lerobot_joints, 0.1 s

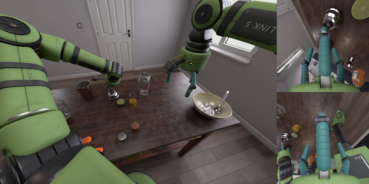R joints 121 2 -96 68 -59 98 -114, 466 42 306, 0 0 -100, 0 -100 0, 102. L joints -29 128 11 120 71 -72 34, 449 461 156, 25 59 -77, -28 -72 -64, 70. Torso joints 790. Camera 121 42 545, 63 38 -67, 51 -86 0
{"right_j1.pos": 121.5, "right_j2.pos": 2.3, "right_j3.pos": -96.3, "right_j4.pos": 67.5, "right_j5.pos": -59.1, "right_j6.pos": 97.6, "right_j7.pos": -114.4, "right_grip.pos": 100, "left_j1.pos": -29.2, "left_j2.pos": 128.4, "left_j3.pos": 11.3, "left_j4.pos": 119.7, "left_j5.pos": 70.7, "left_j6.pos": -71.9, "left_j7.pos": 34.1, "left_grip.pos": 69, "t1.pos": 789.8}

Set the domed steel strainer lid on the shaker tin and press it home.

{"right_j1.pos": 121.5, "right_j2.pos": 2.4, "right_j3.pos": -96.2, "right_j4.pos": 67.7, "right_j5.pos": -59.1, "right_j6.pos": 97.5, "right_j7.pos": -114.3, "right_grip.pos": 100, "left_j1.pos": -37.9, "left_j2.pos": 129.8, "left_j3.pos": 10.9, "left_j4.pos": 116.4, "left_j5.pos": 60.9, "left_j6.pos": -68.9, "left_j7.pos": 38.5, "left_grip.pos": 69, "t1.pos": 789.9}
